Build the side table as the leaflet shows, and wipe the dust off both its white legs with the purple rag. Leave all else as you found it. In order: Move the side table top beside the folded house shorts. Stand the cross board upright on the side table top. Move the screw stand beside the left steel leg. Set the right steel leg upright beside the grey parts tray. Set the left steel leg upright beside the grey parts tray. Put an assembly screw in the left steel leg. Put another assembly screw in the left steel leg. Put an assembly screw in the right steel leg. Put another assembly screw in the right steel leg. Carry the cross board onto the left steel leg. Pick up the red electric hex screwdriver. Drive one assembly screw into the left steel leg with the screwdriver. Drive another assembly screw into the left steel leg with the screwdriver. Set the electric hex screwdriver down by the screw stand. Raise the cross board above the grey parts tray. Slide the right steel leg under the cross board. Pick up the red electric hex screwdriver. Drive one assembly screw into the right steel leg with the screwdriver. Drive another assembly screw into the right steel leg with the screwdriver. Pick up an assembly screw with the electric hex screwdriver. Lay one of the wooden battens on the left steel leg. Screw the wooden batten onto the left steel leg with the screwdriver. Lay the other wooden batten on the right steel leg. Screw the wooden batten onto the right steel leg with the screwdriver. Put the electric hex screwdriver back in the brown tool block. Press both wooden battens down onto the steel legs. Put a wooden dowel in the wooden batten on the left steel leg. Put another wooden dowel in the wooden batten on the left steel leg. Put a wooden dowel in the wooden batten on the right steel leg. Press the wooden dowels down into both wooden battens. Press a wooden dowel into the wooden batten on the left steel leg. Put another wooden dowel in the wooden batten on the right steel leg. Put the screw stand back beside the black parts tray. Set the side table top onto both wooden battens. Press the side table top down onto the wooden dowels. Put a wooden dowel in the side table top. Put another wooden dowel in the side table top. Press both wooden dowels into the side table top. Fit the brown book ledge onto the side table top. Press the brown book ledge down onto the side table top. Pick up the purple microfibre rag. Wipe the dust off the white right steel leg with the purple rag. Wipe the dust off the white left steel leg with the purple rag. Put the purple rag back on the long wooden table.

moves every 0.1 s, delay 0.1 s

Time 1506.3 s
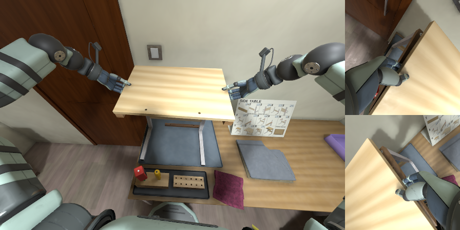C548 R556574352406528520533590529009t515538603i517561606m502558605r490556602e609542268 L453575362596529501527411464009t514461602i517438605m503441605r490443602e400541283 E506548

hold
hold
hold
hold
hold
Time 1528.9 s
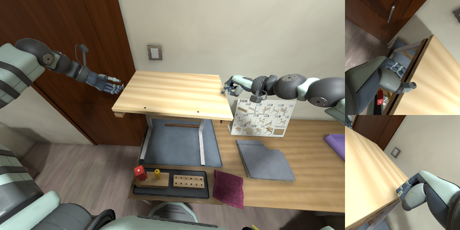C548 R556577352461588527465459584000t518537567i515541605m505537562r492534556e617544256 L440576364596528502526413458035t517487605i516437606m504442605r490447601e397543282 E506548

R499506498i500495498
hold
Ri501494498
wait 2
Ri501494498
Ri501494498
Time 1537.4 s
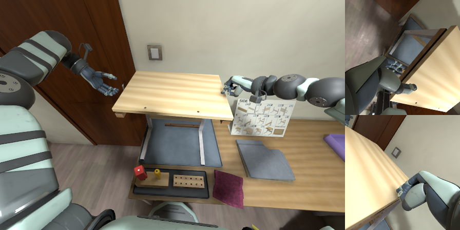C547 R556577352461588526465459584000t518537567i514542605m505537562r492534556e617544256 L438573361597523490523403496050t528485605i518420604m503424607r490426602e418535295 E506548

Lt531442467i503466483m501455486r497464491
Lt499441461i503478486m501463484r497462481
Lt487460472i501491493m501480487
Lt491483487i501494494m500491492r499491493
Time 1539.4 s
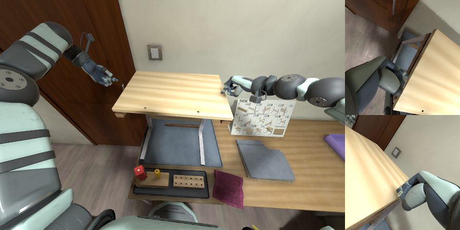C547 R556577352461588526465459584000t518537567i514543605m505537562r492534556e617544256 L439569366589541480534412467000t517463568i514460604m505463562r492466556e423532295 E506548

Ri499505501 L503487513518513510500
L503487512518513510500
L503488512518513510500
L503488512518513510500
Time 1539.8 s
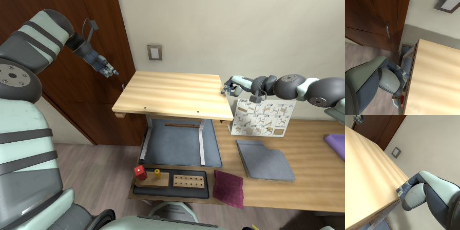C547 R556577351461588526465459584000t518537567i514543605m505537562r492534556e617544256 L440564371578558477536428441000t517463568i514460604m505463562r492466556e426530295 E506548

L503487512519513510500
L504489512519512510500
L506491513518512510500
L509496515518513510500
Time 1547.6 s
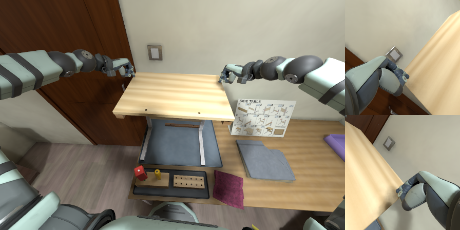C548 R557576371470592527470464588000t518537567i515541605m505537562r492534556e605539271 L453574380534590525460539417000t517463568i515461604m505463562r492466555e408528280 E506548

L500505500
R500500499 L500502500
hold
hold
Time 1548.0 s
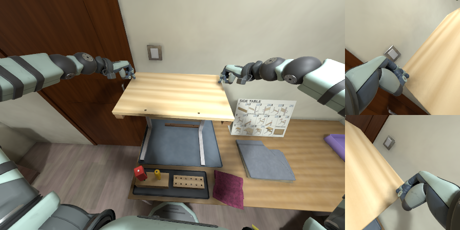C548 R557576371470592527470464588000t518537567i515541605m505537562r492534556e605539270 L453576380534591525460538417000t517463568i515460605m505463562r492466555e408528279 E506548

hold
Li499500500
L500500499
R500500500
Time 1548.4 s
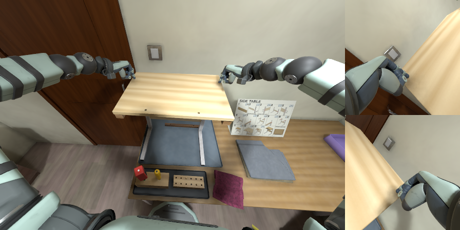C548 R557576371470592527470464588000t518537567i515541605m505537562r492534556e605539270 L453576380534591525460538417000t517463568i514460605m505463562r492466555e408528280 E506548

hold
hold
hold
R501500498
R501501499 L500500498
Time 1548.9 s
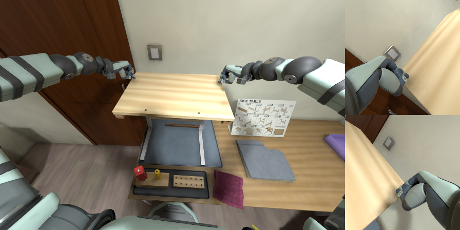C548 R557576371470592527470464588000t518537567i515541605m505537562r492534556e605539270 L453576380534591525460538417000t517463568i514460605m505463562r492466555e408528280 E506548

R500502499 L500502499
R500503499 L500504499
R500505499 L500504499
R500505498 L500505499
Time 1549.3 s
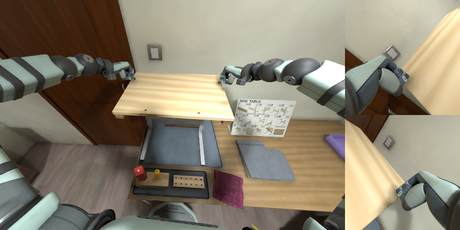C548 R557577372470591527470464588000t518537567i515540605m505537562r492534556e605540270 L453577380534591525460538417000t517463568i514460605m505463562r492466555e407529280 E506548

R500508498 L501505499
R500510499i500499500 L501506499
R500512500 L500508500
R500514500i500498499 L500510500i500501500
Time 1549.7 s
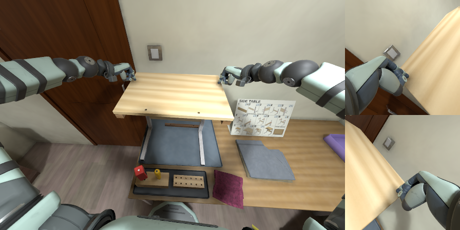C547 R558578372470591529470462588000t518537567i514542605m505537562r492534556e606540272 L453579381535590526460539417000t517463568i514459605m505463562r492466555e407530282 E506548

R500515500 L501511501
R500516501 L501512501
R500517502i500496499 L501513501i500503499
Ri500495499 Li501503499
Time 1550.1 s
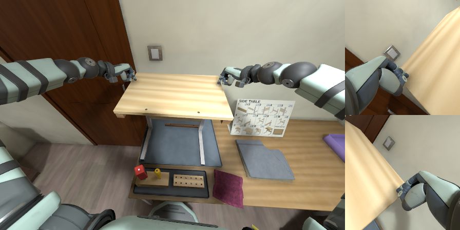C547 R558578373470590530470461587000t518537567i514543605m505537562r492534556e606541273 L453579382535590527460540418000t517463568i514458605m505463562r492466555e407530283 E506548

R500517501 L501513502i501504499
Ri501495498
Li501505498
hold
Ri501493498 Li501505498
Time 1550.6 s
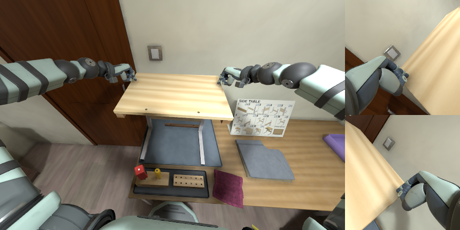C547 R558578373470590530470461587000t518537567i514543605m505537562r492534556e606541273 L453579382535590527460540418000t517463568i514458605m505463562r492466555e407530283 E506548

Li500505498
Li501507497
Ri501493497 Li501508497
hold
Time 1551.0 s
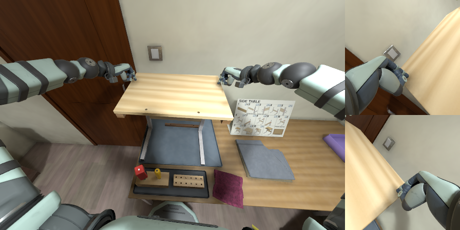C547 R558578373469590530470461587000t518537567i514542605m505537562r492534556e606541273 L453579382535590527460540418000t517463568i514458605m505463562r492466555e407530283 E506548

Ri501493497
Li501506498
R501519501 L501515500i501506498
R501521500i501492497 L501518500
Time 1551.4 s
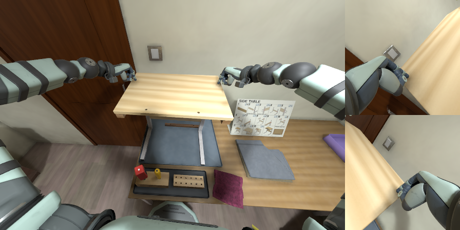C547 R557578373469590530470461587000t518537567i514542605m505537562r492534556e606541273 L453579382535590527460540418000t517463568i514459605m505463562r492466555e407530283 E506548

R501523500 L501519501
R501525501 L501521501
Li501506498
R500524502
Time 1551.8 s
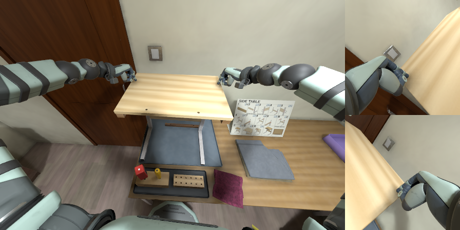C547 R558579374469590531470460587000t518537567i514543605m505537562r492534556e607542273 L453579382535589528460541418000t517463568i514458605m505463562r492466555e407531284 E506548

hold
Ri502490496
hold
Ri502489496 Li501508497
hold
Li501509497
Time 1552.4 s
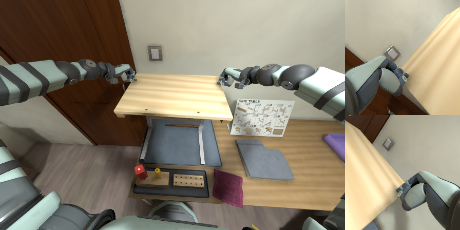C547 R558579374469590531470460587000t518537567i514544606m505537562r492534556e607542274 L453579382535589528460542418000t517463568i514457605m505463562r492466555e407531284 E506548

Ri502487495 Li502510496
Ri503485494
Li502511496
R500522503i503485494 L501519502
R500520502 L501517502i502511496
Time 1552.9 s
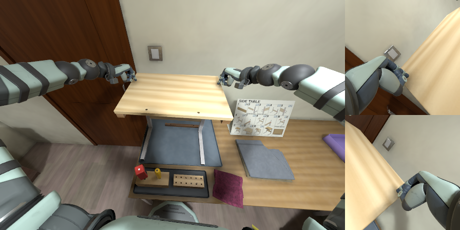C547 R558579374469590531470460587000t518537567i514542605m505537562r492534556e607542273 L453579382535589528460542418000t517463568i514458605m505463562r492466555e407531284 E506548

R501515501 L501511502
R501508500i503487494 L501505500i501510496
R501500496i503487494 L502497496i499508497
R501493490 L501490491i499508497
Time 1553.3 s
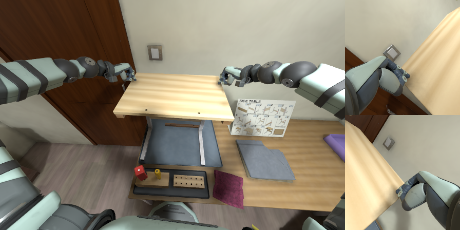C548 R558578372470591528470463588000t518537567i515535603m505537562r492534556e606540270 L453578381535590525460539417000t517463567i516464603m505463562r492466555e408529280 E506548

R499487479i502491496 L499484479
R497483469i500499500 L498483468i499498501
R496489460i499504502 L496490460i499495502
R496496458i499504501 L496497458i499495502
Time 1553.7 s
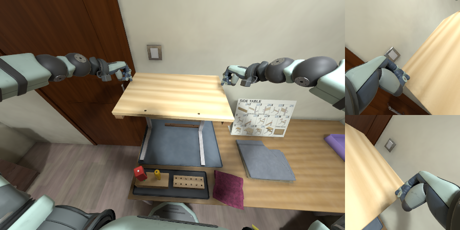C548 R556573360470591528470464588000t518536568i515534602m505537562r492534556e610538262 L452573369534591525460538417000t517463568i515463603m505463562r492466555e403525269 E506548

R497500464 L497501464i499497501e481505474
R498501471 L498502471i500498501e465530483
R498502473i500502501 L498502473e458548490
R496502469i500501500 L496503469e463552492
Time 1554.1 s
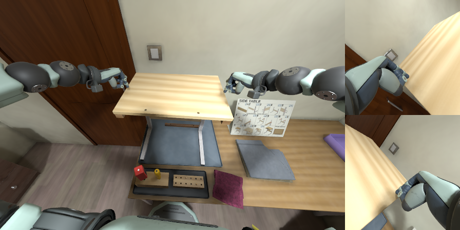C548 R555573347470591527470464588000t518536568i515537603m505537562r492534556e615539252 L451573355534591525460538417000t517463568i515460605m505463562r492466555e389537261 E506548

R496502466i500501501 L495503466500500500500e472548492
R498504471i499503501 L497505471e482536494
R499507480i499502501 L499507481e490524498
R500507491i500502501 L500507491e496513501
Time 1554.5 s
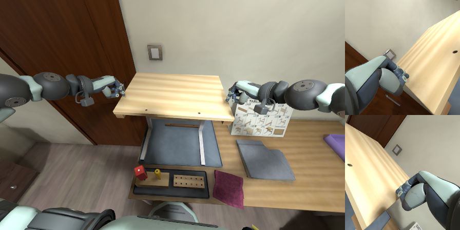C547 R554575336470591528470463588000t518537567i514540604m505537562r492534556e620543246 L450575344535590526460539417000t517463568i515460605m505463562r492466555e380554258 E506548

R501506498 L500506497e498507501
hold
R500500498
hold
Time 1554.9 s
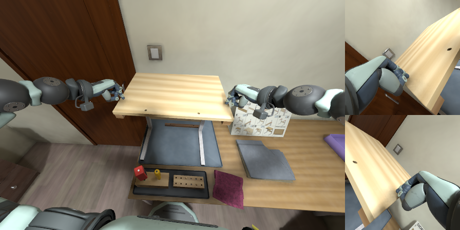C548 R554576334470592527470464588000t518537567i515540605m505537562r492534556e620544245 L449577343534591525460538417000t517463568i515460605m505463562r492466555e380556257 E506548

R500499497
hold
hold
R500501500
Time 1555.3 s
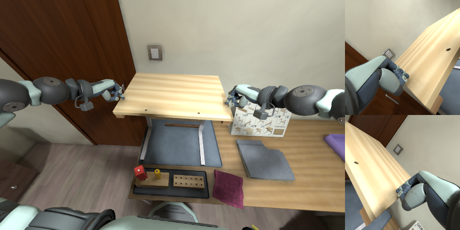C547 R554576335470592527470464588000t518537567i515540605m505537562r492534556e620544245 L449577343534591525460538417000t517463568i515460605m505463562r492466555e380556258 E506548

R500501499 L500501499
R500503498 L500503498e499505502
R500504498 L500504498e499508504
R500505498 L501504499
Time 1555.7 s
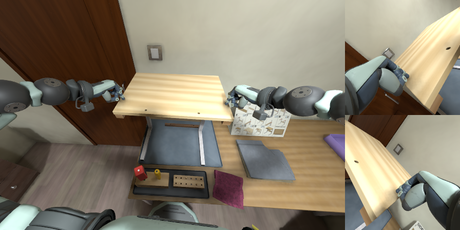C547 R554577334470592527470464588000t518537567i515540605m505537562r492534556e620544245 L449578343534591525460538417000t517463568i515460605m505463562r492466555e379557258 E506548

R501505499 L501505499
R501506499 L501507499
R500508499 L501509499i499499500
R500510500 L501511500e499508503
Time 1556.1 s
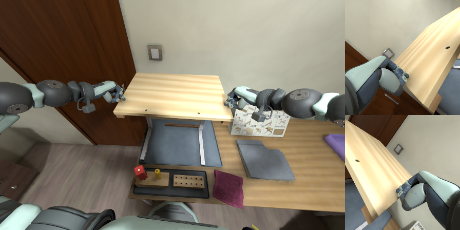C547 R554578335470591528470463588000t518537567i515541605m505537562r492534556e621545246 L450579344535590526460539417000t517463568i515460605m505463562r492466555e379558259 E506548

R500512501i500498499 L501512501
R500514501 L500514501i499498501
R500516501 L501516501
R501517502i500497499 L501517502
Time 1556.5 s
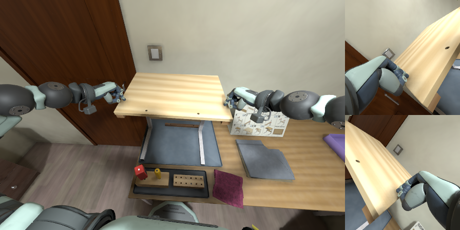C547 R554579336470590530470461587000t518537567i514543605m505537562r492534556e621546247 L449580344535590527460541418000t517463568i514458605m505463562r492466555e379561261 E506548

R501519503i500496499 L501519503i500501500e500506503
Ri500495498 Le499508503
R500519504i501494498 L502519505
R500518505i500494498 Li500504499
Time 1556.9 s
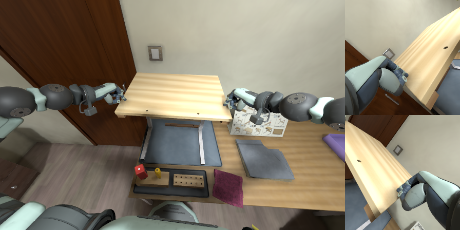C547 R554579336469590531470460587000t518537567i514544606m505537562r492534556e622547248 L449580345536589528460542418000t517463568i514456606m505463562r492466555e379563262 E506548

Li501505498
hold
Ri501493498 Li501506498
Ri501492498 Li501505499
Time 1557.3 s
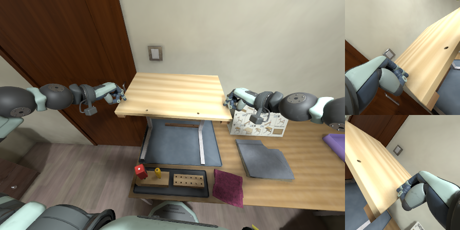C547 R554579336469590531470460587000t518537567i514544606m505537562r492534556e621547248 L449580345536589529460542418000t517463568i514456605m505463562r492466555e379563262 E506548

Ri501491497 Li501506498
Ri501491497 Li501506498
Ri502490496 Li501507498
Ri501491497 Li501506498
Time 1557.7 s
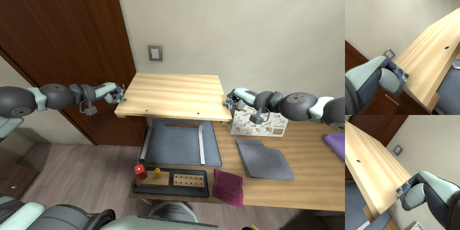C547 R554579336469590531470460587000t518537567i514542605m505537562r492534556e621547248 L450580345536589528460542418000t517463568i514459605m505463562r492466555e378563262 E506548

Ri501491497 Li501506498
Ri502490496
R501517503 L501517504
R501514503 L501515503
R501509503i501489496 L501509503
R501502503496500499500 L500503503
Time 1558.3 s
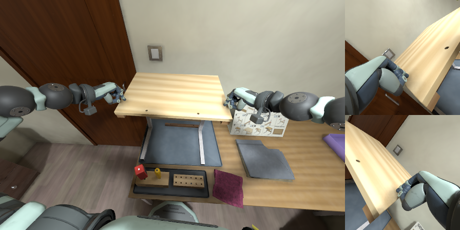C547 R554579336469590530470461587000t518537567i515542605m505537562r492534556e621547247 L449580344535589528460541418000t517463568i514458605m505463562r492466555e378563262 E506548

R506494502496501500500i502489496 L497495503496499500500
R510486500495503502500i502491496 L492487502495498499500i501506497
R511485499492506505500 L489485501491495497500e503491505
R512489499488509507500i500501500e497493504 L487490500486491495500i500498501e505489508
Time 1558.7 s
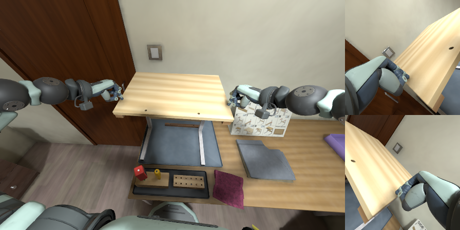C548 R556576335469592525472466590000t518536568i515535603m505537562r492534556e620544244 L448576344535591523461537415000t517463567i515464603m505463562r492466555e379559259 E506548

R513496501484512510500i499503501 L487497502483488493500
R513502503482514511500 L488501506481487492500
R514505504482514511500i499505502 L489503507480487492500i499498501
R514504504482514511500i500503501 L488504506480487492500
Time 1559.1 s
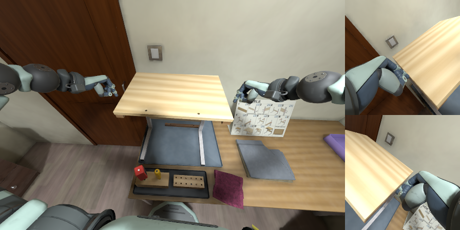C547 R562574336458590509495488599000t518537567i515537603m505537562r492534556e618541247 L442575346543590505482514403000t517463568i515461604m505463562r492466555e382553265 E506548

R513503503482514511500i500502501 L488503505480487491500
R513503502482514511500 L488503504480487491500
R513504501482514512500 L487504503480487492500
R512505502482514512500 L488504504480487492500
